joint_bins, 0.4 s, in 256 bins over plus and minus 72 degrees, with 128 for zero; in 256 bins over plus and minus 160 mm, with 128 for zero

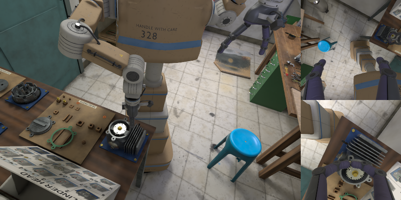R joints 93 13 -110 96 -70 0 171, 368 -139 105, 0 0 -100, 100 3 0, 2, tips 0 -10 131, 0 8 132. L joints 164 10 -140 92 -65 70 -116, 345 221 485, 0 0 -100, 0 -100 0, 126, tips 0 75 146, 0 -74 147. Torso joints 631. Base. Camera 841 -165 790, -66 14 -74, 9 99 10

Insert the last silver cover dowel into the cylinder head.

126 127 127 126 129 125 127 0 128 128 128 128 128 128 128 128 128 128 128 128 128 255 128 128 128 128 128 128 128 128 128 128
